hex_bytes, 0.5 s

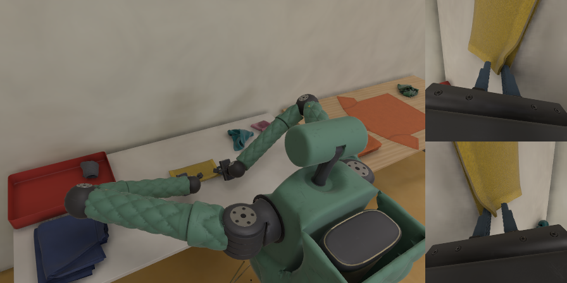R 141 1162 1122, -34 71 62, -34 -70 62, 22. L -82 1162 1001, -34 71 62, 35 70 -62, 22. Base. Camera 1990, 6 65 76, 100 -9 0

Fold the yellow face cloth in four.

7FB76C7227E5807804C678008977187FA8037FECBE800800800
